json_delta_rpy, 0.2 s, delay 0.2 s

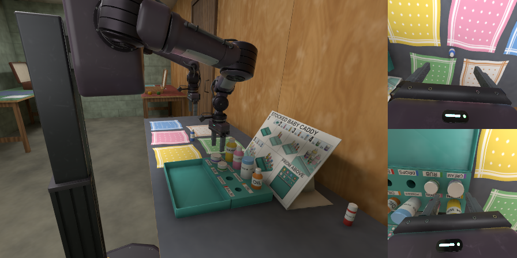R 478 12 125, 1 0 -100, 3 100 0, 64. L 532 401 202, 0 0 -100, 19 98 0, 110. Base. Camera 2 -699 493, 42 85 -32, 90 -44 1

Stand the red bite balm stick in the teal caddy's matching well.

{"right": {"position": {"x": -8.6, "y": -41.8, "z": 7.2}, "rotation": {"roll": -0.1, "pitch": -1.9, "yaw": -0.9}, "grip": 0.54}, "left": {"position": {"x": 0.0, "y": -0.5, "z": 0.2}}}
